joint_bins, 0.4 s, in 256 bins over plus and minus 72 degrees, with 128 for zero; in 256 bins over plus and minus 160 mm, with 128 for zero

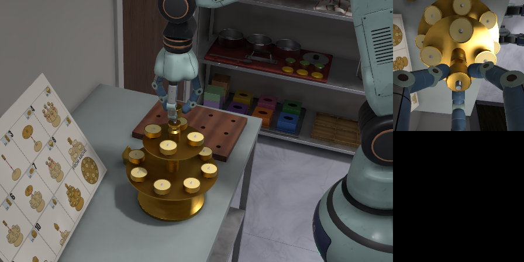R joints 8 7 103 1 63 -152, 424 -62 261, 0 0 -100, -80 60 0, 26, tips 0 -21 146, 19 11 146, -17 10 146. Torso joints 279. Base. Camera 394 942 901, -2 -82 -57, -100 -2 6

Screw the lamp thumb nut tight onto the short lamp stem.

127 128 128 126 127 129 21 128 128 128 128 128 128 128 128 128 128 128 128 128
